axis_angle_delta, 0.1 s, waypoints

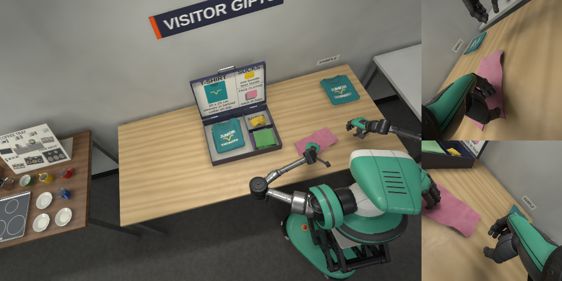R 456 -174 929, 1 0 -100, 97 24 1, 29, tips 15 25 124, 20 69 125, 4 69 125, -13 69 122, -28 71 109. L 427 53 819, 10 -2 -100, -70 71 -8, 34, tips 15 -22 124, 21 -70 125, 4 -71 125, -13 -70 121, -28 -71 109. Base. Camera -97 583 2270, 48 4 -87, -21 -96 -16

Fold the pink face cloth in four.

right position: 0.0 0.0 -0.1; gripper: 2.9; thumb: 0.0 0.0 0.0; index: 0.0 0.1 0.1; middle: 0.0 0.0 0.0; ring: 0.0 0.1 0.0; little: 0.0 0.0 0.0
left position: 0.2 0.0 -0.4; rotation: -0.14 0.22 0.96 0.7; gripper: 2.8; thumb: 0.1 -0.3 0.0; index: 0.0 0.3 0.0; middle: 0.0 0.3 0.0; ring: 0.0 0.2 0.0; little: 0.0 0.3 0.0
base: 0.0 0.0 0.0
